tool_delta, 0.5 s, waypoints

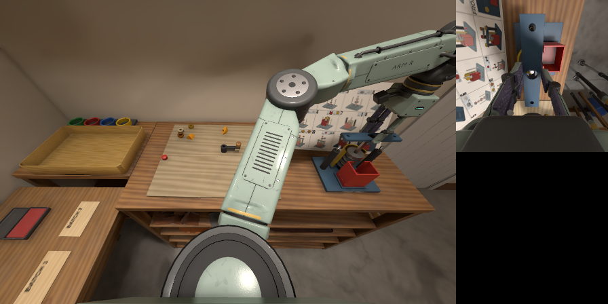R 473 330 371, 0 100 0, -2 0 -100, 34. Base. Head 0 49. Camera 1337, 0 75 66, 100 0 0

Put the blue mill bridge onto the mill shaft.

R500500506501500499490
